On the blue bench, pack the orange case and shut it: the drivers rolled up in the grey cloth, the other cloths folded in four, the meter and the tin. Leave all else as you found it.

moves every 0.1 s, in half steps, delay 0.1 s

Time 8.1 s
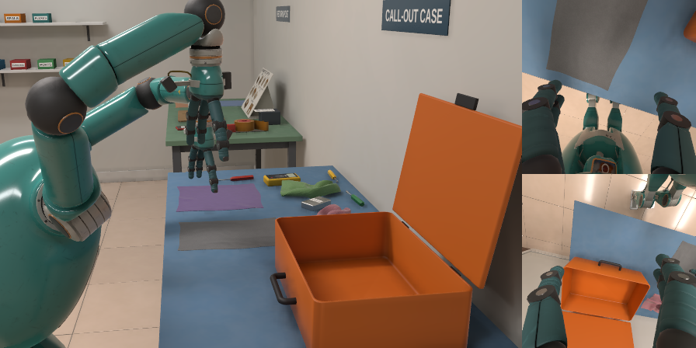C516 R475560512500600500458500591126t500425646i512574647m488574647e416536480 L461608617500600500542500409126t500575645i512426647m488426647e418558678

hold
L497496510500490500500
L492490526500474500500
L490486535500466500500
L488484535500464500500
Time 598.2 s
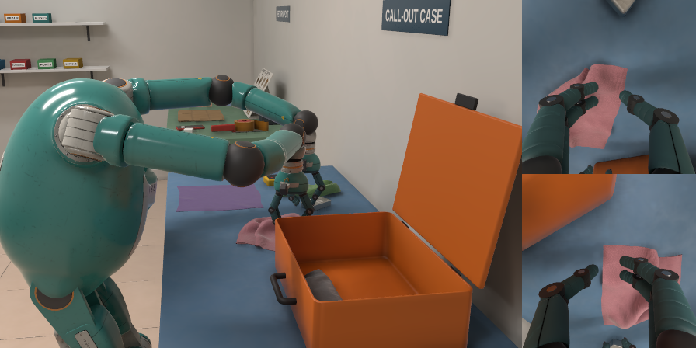C516 R518637608500600500405500530030t500476645i512523646m488523646e489576539 L533637659500600500598500479029t500524645i512477646m488477646e470558696

R500530500 L512530501
R500528500 L502528500
R500526500 L500526500
R500518500 L500516500
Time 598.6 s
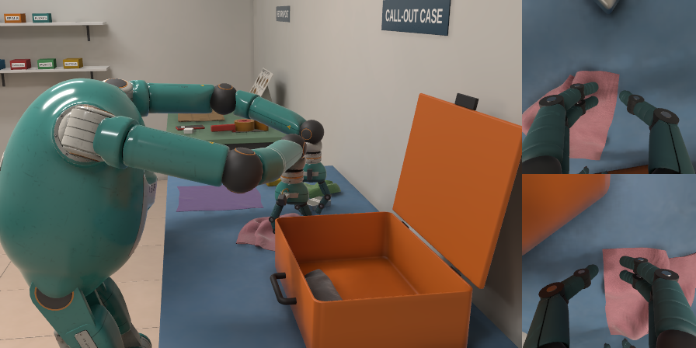C516 R518644608500600500406500535030t500476645i512523646m488523646e488580540 L536644659500600500597500477029t500524645i512477646m488477646e471564691

L500506500
hold
hold
R500504500t500502500i500499500m500499500 L500504500t500498500i500501500m500501500
R500508500500502498500t500508498i500495499m500494499 L502508500t500492498i500505499m500506499
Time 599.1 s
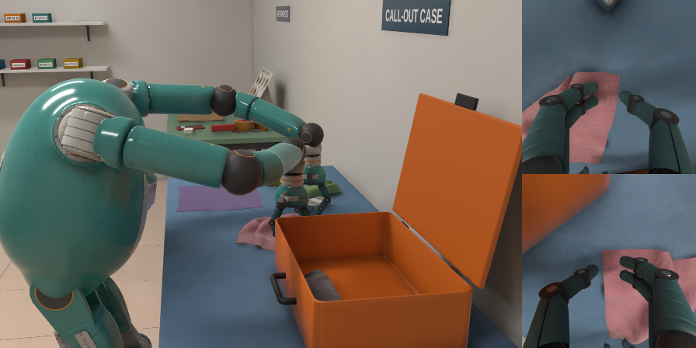C516 R518645608500600500406500535030t500476645i512523646m488523646e488581540 L536645659501600500597499477029t500524645i512477646m488477646e471565691

R498510498t500502500i500499500m500498500 L504512500500502500500t500498500i500501500m500502500
R498510498500502500500t500509497i500493498m500493498 L504510500t500491497i500507498m500507498
R500510498t500497501i500500501m500501501 L502508498t500503501i500500501m500499501
R500510500500502500500t500497501 L502510498
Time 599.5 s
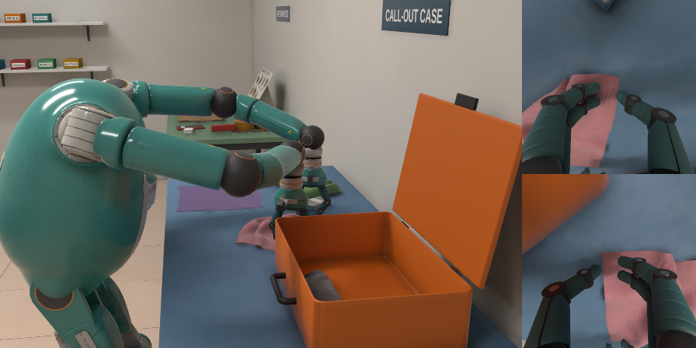C516 R518647608500600500407500536021t500481644i512520646m488519646e487582539 L537647659501600500597499476021t500519644i512480646m488481646e472567690

R498510500m500503501 L504510500500502502500m500497501
R498510498500502500500 L504510500
hold
hold
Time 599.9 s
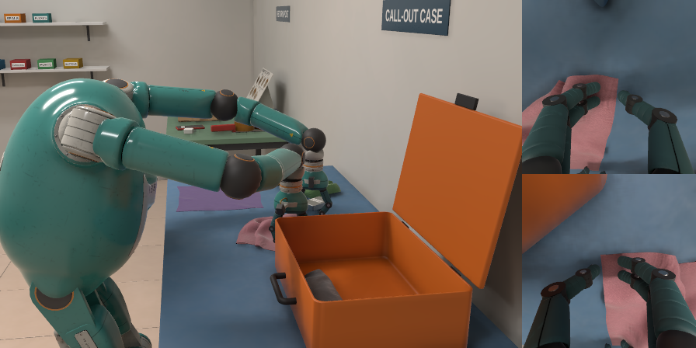C516 R518649608500600500407500537025t500479645i512520647m488520647e487583539 L538649659500600500597500476024t500521645i512480647m488480647e472569688

R500500500
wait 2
R500502500 L500502500
R500504500 L500504500
R500504500 L500506500
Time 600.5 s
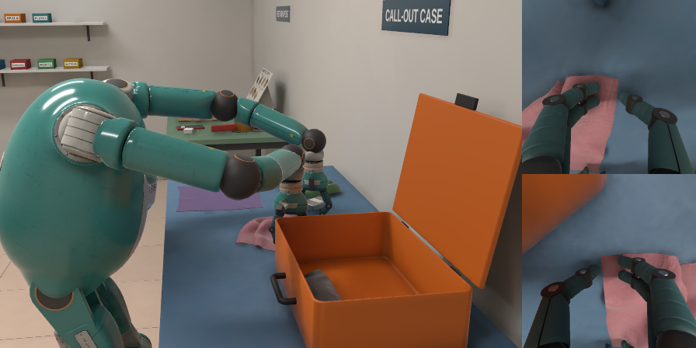C516 R518650607500600500407500537025t500479645i512520647m488521647e487583539 L538650659500600500597500476025t500522645i512480647m488479647e472569688

R500504500 L500506500
hold
R500504500 L500506500
R500504500
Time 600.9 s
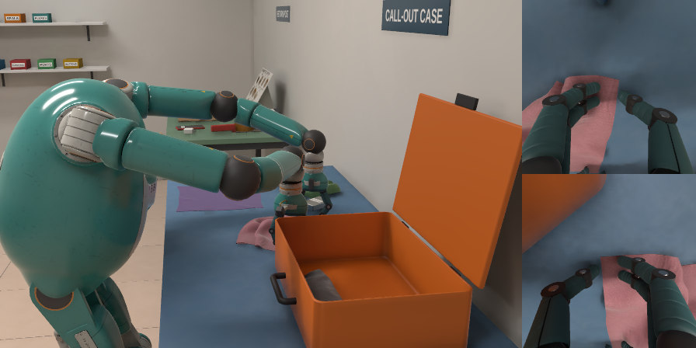C516 R518650607500600500407500537025t500479645i512520647m488521647e487584539 L538650659500600500597500476025t500522645i512480646m488479647e472569687

R500504500
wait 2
Rt500504500i500495500m500495500 Lt500496500i500504500m500505500
hold
Rt500505500 Lt500495500i500504500
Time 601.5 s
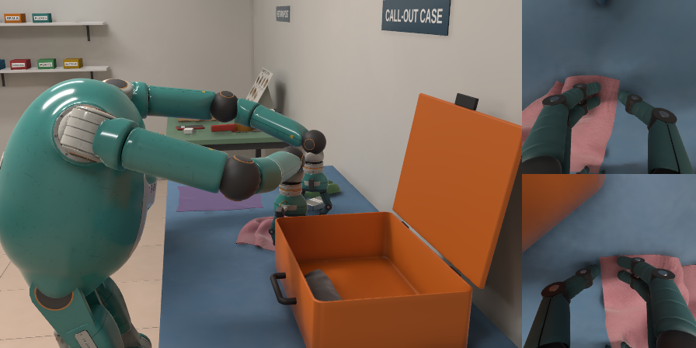C516 R518651607500600500407500537021t500480645i512518646m488519646e487584539 L537650659500600500597500476021t500520645i512482646m488481646e472570687

R502502500t500505500i500496500m500495500 Lt500496500i500504500m500504500
Rt500504500i500496500m500496500 Lt500496500i500503501m500504500
Rt500504500i500496500m500496500 Lt500496500i500503501
Rt500504500i500496500m500496500 Lt500496500i500503501m500504501
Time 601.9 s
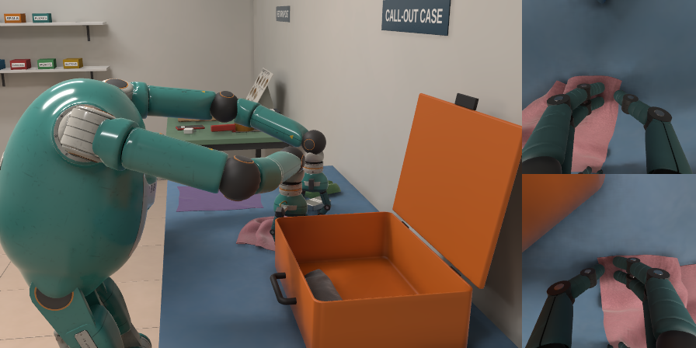C516 R518651607500600500407500537010t500486645i512513646m488513646e487584539 L537650659500600500597500476011t500515645i512486646m488486646e472570687

R502504500t500505500i500496500m500496500 Lt500495500i500504500m500504500
Rt500505500i500496500m500496500 Lt500495500i500504500m500504500
Rt500506499i500496500m500496500 Lt500495500i500504500m500505500
Rt500506499i500495500m500495500 Lt500495500i500504500m500505500
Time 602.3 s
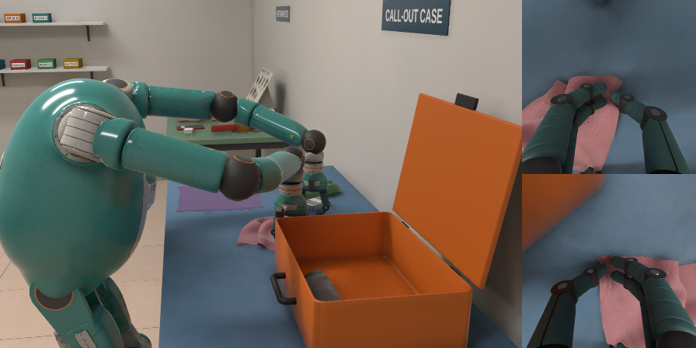C516 R518651608500600500407500537004t500489646i512510646m488509646e487584540 L538650659500600500597500476004t500511646i512489646m488490647e472570687

Rt500506499i500495500 Lt500499500i500505500m500505500
Rt500506500i500495500m500495500 Li500500499m500507499
Rt500506500i500495500m500495500 L500506502i500500499m500507499
Rt500506499i500495500m500495500 Lm500505499
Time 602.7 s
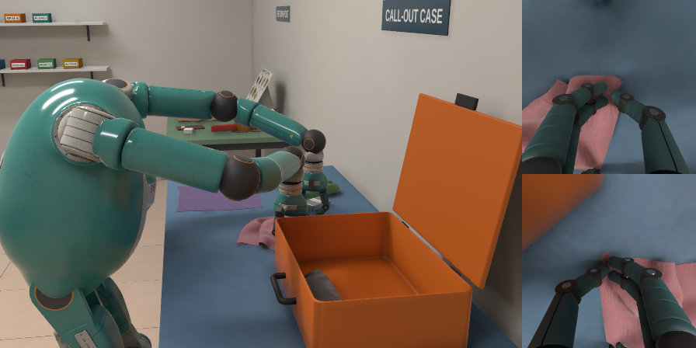C516 R518651608501600500407500537000t500493646i512506647m488505647e487584540 L537650659500600500597500475003t500511646i512489647m488493648e472569687

Rt500501499i500494500m500495500 Lt500490496i500508498m500507497
Rt500511495i500493497m500493497 Lt500482491i500514495m500512493
R500504498t500519490i500488493m500487493 L502504502t500476487i500518492m500517491
Rt500524486i500485491m500484491
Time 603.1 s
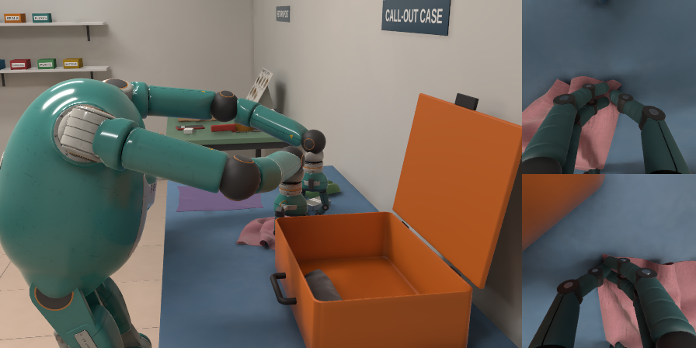C516 R518651608501600500407500537000t500495646i512502647m488501647e487584540 L537650659500600500597500475000t500509645i512493646m488494647e472569688

hold
R500504498t500520488 L500504502i500512495
L500506502
hold
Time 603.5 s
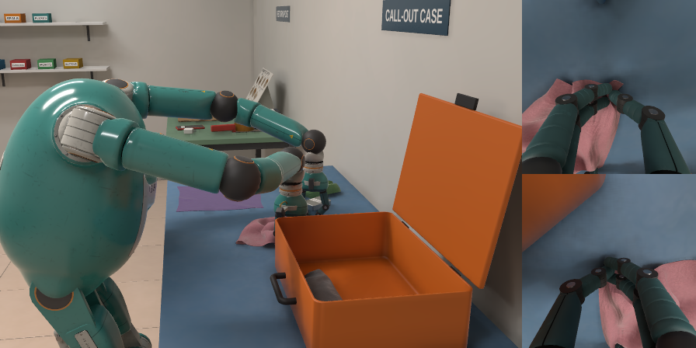C516 R518651607501600500407500537000t500500644i512502646m488499645e487584539 L538650659500600500597500475000t500508645i512496644m488494646e472569688

R500504500
R500506500
Rm500487493
L500508500
hold
hold
hold
L500506502
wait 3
R500498500 L500502502
R500492500 L498496502
R502486502 L496492502
R502484502500502500500t500518489 L496488500
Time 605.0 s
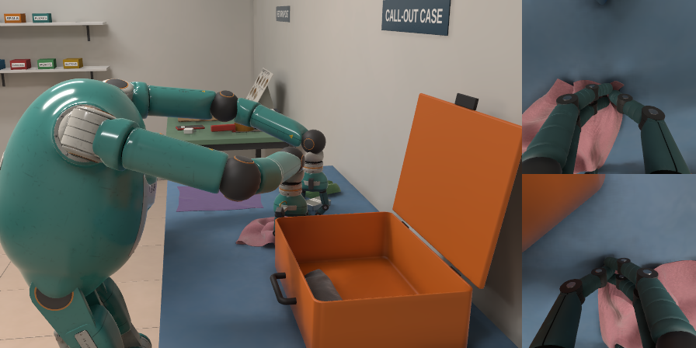C516 R518651607500600500407500537000t500500644i512501645m488499645e487584539 L537650659500600500597500475000t500507645i512498644m488494646e472569688

R500486502 L496488502t500481489
R498484500500500502500 L494488502500498500500t500482490
R496476500500496502500t500495501i500503501m500505501 L490478501500496500500
R494468500500492500500 L484468501500494500500
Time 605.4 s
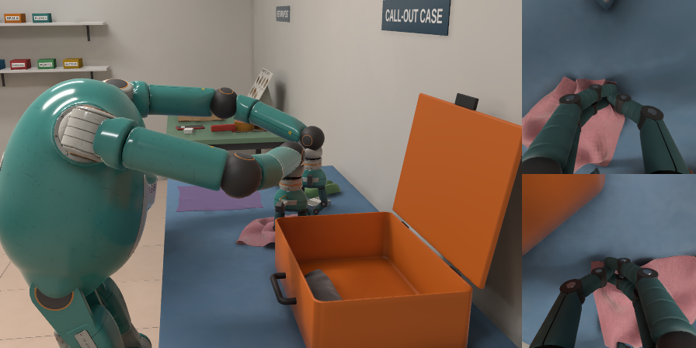C516 R518647608500600500407500538000t500500644i512501645m488499645e487582539 L536647660500600500597500476000t500506644i512502642m488494646e472567690

R492464500500490500500t500496501i500502501m500504501 L480462503500492500500
R492464498500490500500t500505498i500495498m500497499 L480464505500490502500m500518492
R494464498500488500500t500503498i500496498m500499499 L482464505500490502500
R494466500500490502500t500498500i500499500m500503501 L482466503500492500500
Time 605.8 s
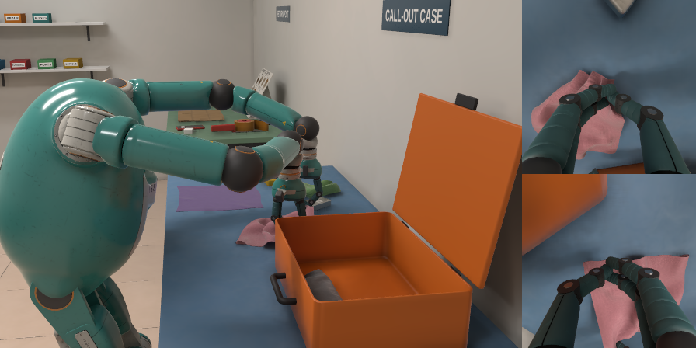C516 R516639607500600500405500532000t500497644i512503646m488501645e488578538 L532639660500600500598500482000t500505644i512502642m488494647e470561696

R496480500500494502500i500501500 L488480501
Ri500501500 L496494500
Rt500499500i500499500
R500500500i500499500
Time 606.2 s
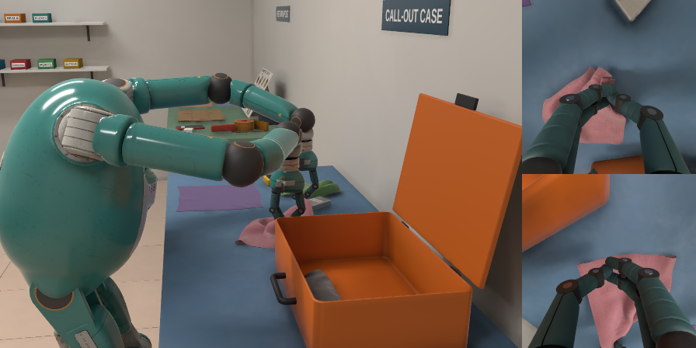C516 R515635607500600500404500527000t500497644i512503646m488501645e488576537 L530635661500600500599500485000t500505644i512501642m488494647e468557699

hold
R500500500t500499500
Rm500503501
Ri500500499
R506504502t500495500i500503500m500507501
